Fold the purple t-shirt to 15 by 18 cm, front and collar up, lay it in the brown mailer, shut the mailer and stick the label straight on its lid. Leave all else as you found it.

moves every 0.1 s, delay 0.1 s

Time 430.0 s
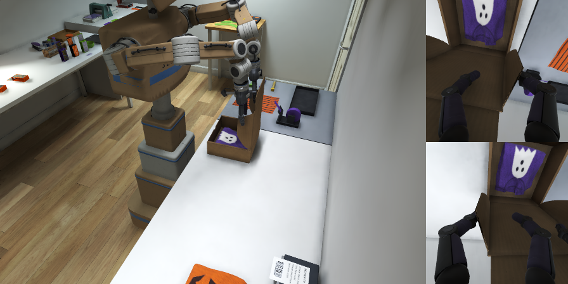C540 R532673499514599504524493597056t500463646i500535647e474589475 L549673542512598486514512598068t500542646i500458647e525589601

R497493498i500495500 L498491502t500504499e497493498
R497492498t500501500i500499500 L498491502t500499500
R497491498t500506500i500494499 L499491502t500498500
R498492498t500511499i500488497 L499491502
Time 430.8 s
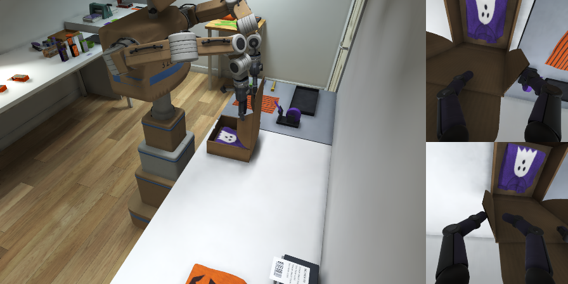C540 R531668497514599504524492597023t500475644i500515642e472586473 L549666543512598486514512598090t500554646i500447647e524584603

R498489499i500513504 L499491503
R498489500499498500500 L499491503499500500500
R498489501499495498500 L499491504498501500500
R497489502498490496500 L499492505496501500500
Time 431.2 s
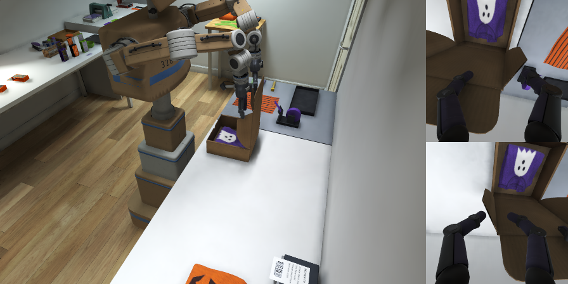C540 R531664496514599504523493597039t500471646i500527647e471583473 L549663544512598486514512598090t500554646i500447647e524583604

R497488503497486495500e493489496 L499492505494502500500
R496487504496484494500 L500492506492502500500
R496487505496483494500 L500492506492502500500
R496487505496483493500 L500493507492502500500
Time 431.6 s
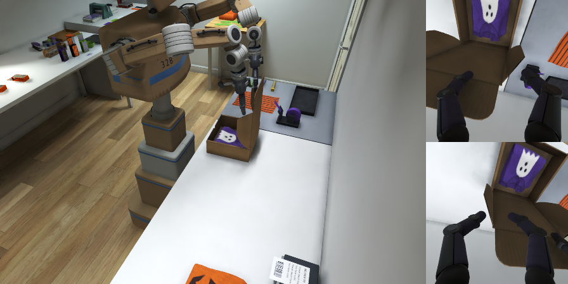C540 R530659497520598503505496600040t500471646i500528647e468579471 L549660545512597478516520597090t500554646i500447647e527582612

R495487506497483493500 L501493507492503500500
R495486506497483494500 L501493507493502500500
R496487507496483494500 L501493507493502500500
R496487507496483494500 L500493507492502500500
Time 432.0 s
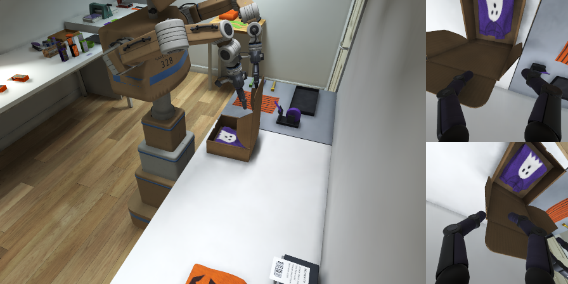C540 R529654500529596504479502598040t500471646i500528647e464575468 L550657548511594467519531593090t500554646i500447647e529583623

R497487508497483493500 L500494508492503500500
R498487507497483493500 L501494508492502500500
R498488506496483494500 L501494508492502500500
R499489506496483494500 L500494507492502500500
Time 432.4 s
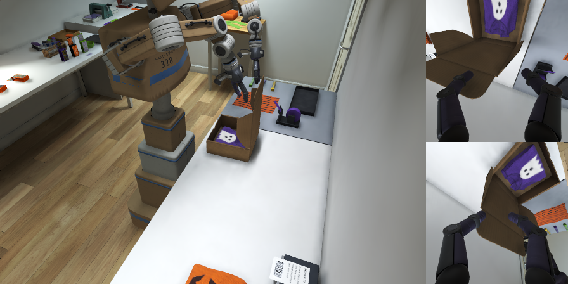C540 R529649503536593507457510590040t500471646i500528647e461572465 L551655550510589456522541588090t500554646i500447647e530585634

R500490505497484494500e494495497 L500495507493503500500
R502491504497484494500 L501495507492503500500
R504491504497485494500 L501495506492502500500
R507491504497486494500 L501496506492502500500
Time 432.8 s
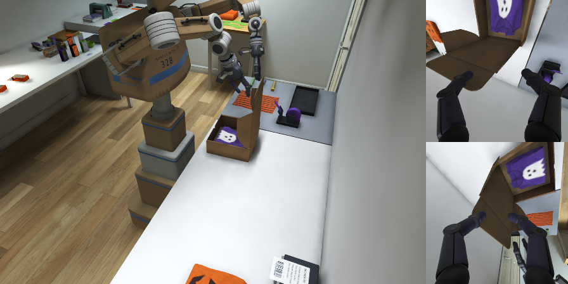C540 R529645505542590511438519576040t500471646i500528647e458570464 L552653553508584446526550582090t500554646i500447647e530589643

R508492503497486495500 L500496506493502500500
R509493503497487495500 L500496506493502500500
R510493503498487495500 L500496505493502500500
R511493503498488495500 L500497505493502500500
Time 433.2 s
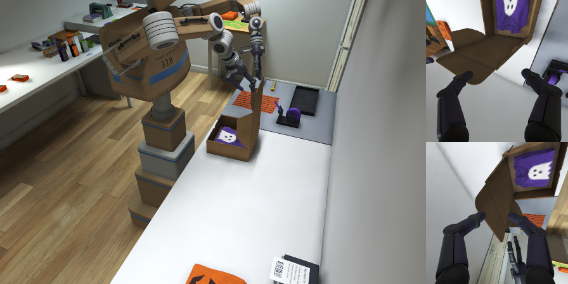C540 R533642507546587516426528561040t500471646i500528647e457569463 L553652555507578437528559576090t500554646i500447647e529593651

R511494502498488495500 L500497505493502500500
R511494502498489495500 L500497505493502500500
R511494502498490496500 L500497505494502500500
R511495502498490496500 L500497505495502500500
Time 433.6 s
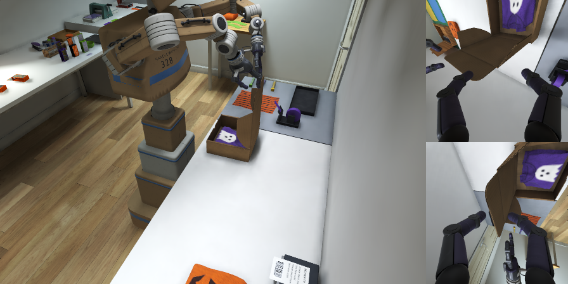C540 R539640508548585522418535546040t500471646i500528647e458570463 L553651557505571429530566569090t500554646i500447647e527597658

R511495502498491496500 L499497504495502500500
R510496501498492496500 L499497503495501499500
R508496501498493497500 L499498503496501500500
R504497500499495498500 L499498501497501500500
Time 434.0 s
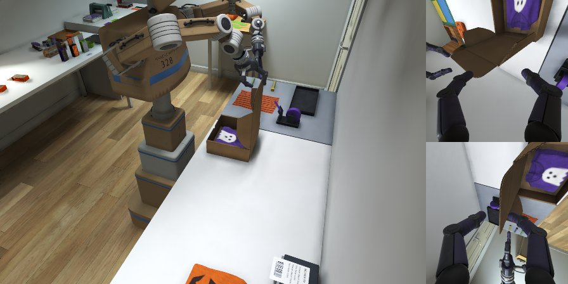C540 R544638509549583526415540534040t500471646i500528647e460571465 L554650559503565424532571563090t500554646i500447647e525600663

hold
hold
hold
hold
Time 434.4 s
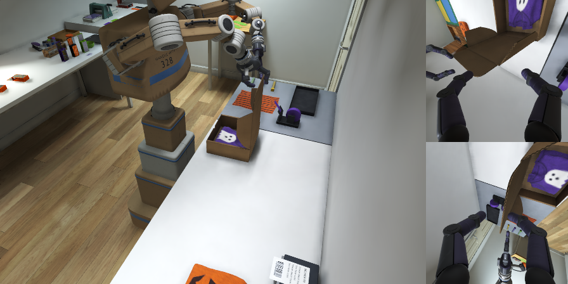C540 R546638509549582527414542529040t500471646i500528647e461572465 L554650560503563423532573561090t500554646i500447647e525601664

hold
hold
L498499498
hold
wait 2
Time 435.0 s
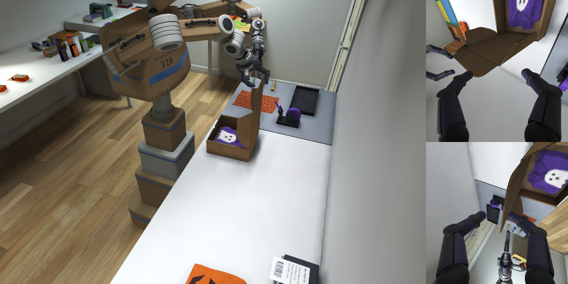C540 R546638510550582527414542529040t500471646i500528647e461572465 L554650559503563423532573561090t500554646i500447647e525601663

R498502500t500512500i500488500
R498506500
R499510501t500509500i500492500
R499512501t500504498i500493498
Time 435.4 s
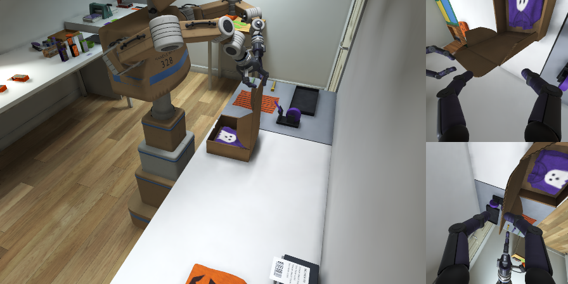C540 R546640510550582527414542530021t500481646i500519647e461572465 L554650559503563423532573561090t500554646i500447647e525601663

R498514502t500502500i500497500
R498513501500501499500t500505499i500493498
R498512501t500509497i500488495
R498511501t500499500i500501500
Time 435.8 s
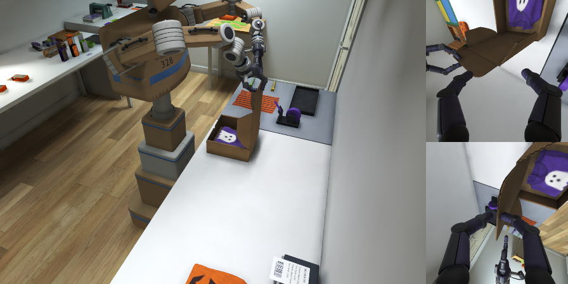C540 R546646511550582527415542530011t500486645i500513645e462575465 L554650559503563423532573561090t500554646i500447647e525601663

R498510502t500497501i500504502
R499509501t500495503i500507504
R499505500t500498501i500503502
hold
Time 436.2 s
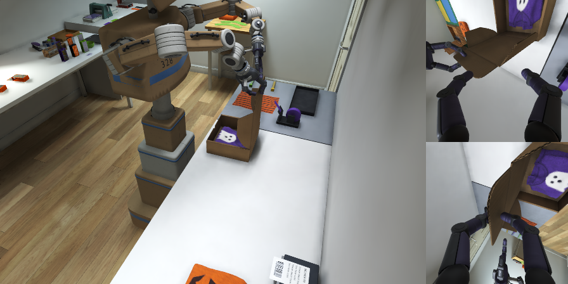C540 R546650511550582527415542530014t500484646i500515647e464578464 L554650559503563423532573561090t500554646i500447647e525601663

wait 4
R498499499
hold
hold
hold
Rt500505500i500494500
hold
Rt500505500i500494500
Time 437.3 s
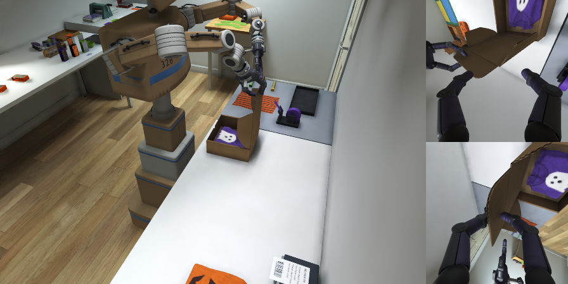C540 R546650511550582527415542530010t500486646i500513647e464578464 L554650559503563423532573561090t500554646i500447647e525601663

Rt500505500i500494500
Rt500505500i500494500
Rt500501500i500497499
Rt500506497i500489495
Rt500512494i500482490
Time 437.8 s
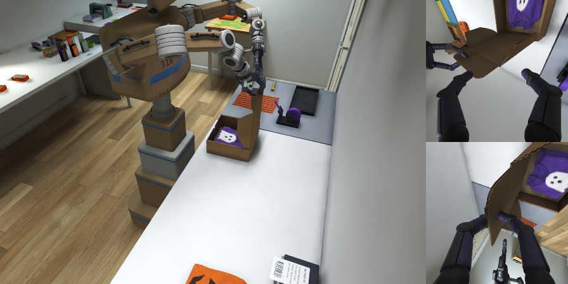C540 R546650511550582527415542530002t500490647i500509648e464578464 L554650559503563423532573561090t500554646i500447647e525601663

Rt500515492i500478487
R498498499
Rt500515492i500478488
Rt500515493
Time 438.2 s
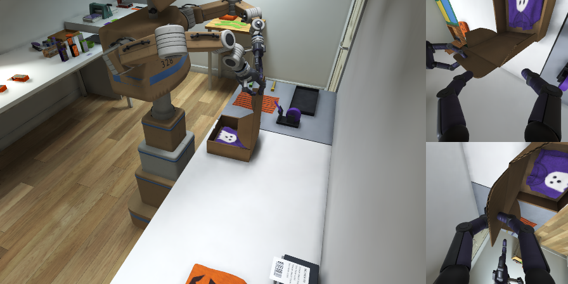C540 R546650511550582527415542530000t500491646i500507646e464578464 L554650559503563423532573561090t500554646i500447647e525601663

hold
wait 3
R497499500498500494500e498498499
R495500501496500489500 Le501497497
R494500502495500486500
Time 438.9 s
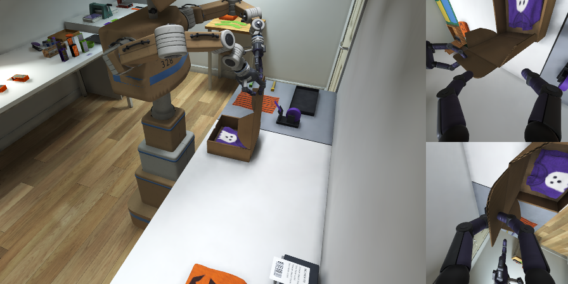C540 R546650511552581526416545530000t500492646i500507646e463578464 L554650559503563423532573561090t500554646i500447647e525601663

R493500502495500486500
R492501502495500486500
R492501502495500486500
R492501502495500486500
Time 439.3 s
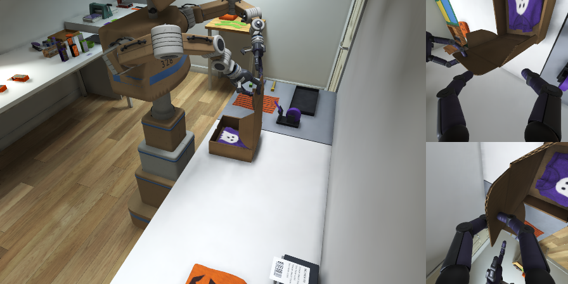C540 R544651512567571521426562526000t500491646i500507646e461578461 L554650559503563423532573561090t500554646i500447647e525600663

R491502502495500485500
R491502502495500485500
R491503502495500486500
R491504502495500486500
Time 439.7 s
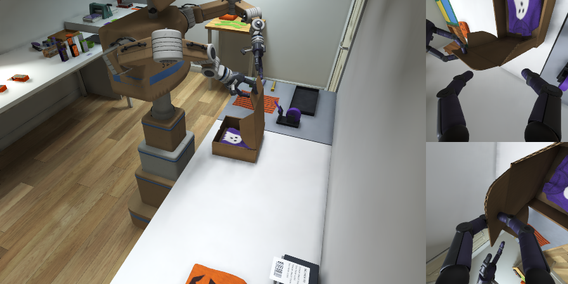C540 R542652513580558517440577521000t500491646i500507646e462581459 L554650559503563423532573561090t500554646i500447647e525600663

R492504503495500485500e506517498
R492504502495500486500e506520497
R492505503496500487500e504525493
R493505503497499489500e504525495
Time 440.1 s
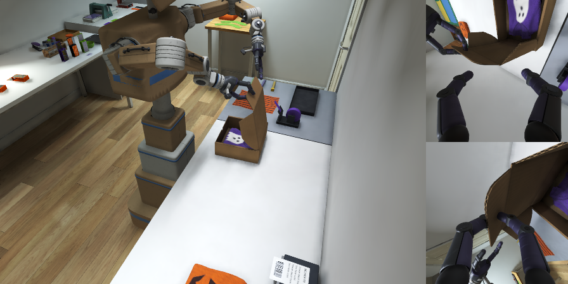C540 R539654514589543513455588515000t500491646i500507646e464587458 L554650559503563423532573561090t500554646i500447647e525600663

R494504501497500491500e505518498
R496501499e503511500
Rt500516492i500479489e502505502
hold
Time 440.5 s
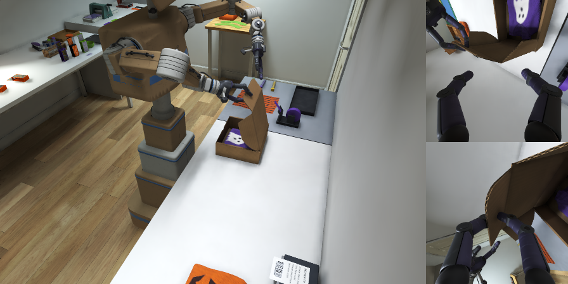C540 R537656514593533512465593512000t500491646i500507646e465595456 L554650559503563423532573561090t500554646i500447647e525600663

hold
hold
hold
R500497501
hold
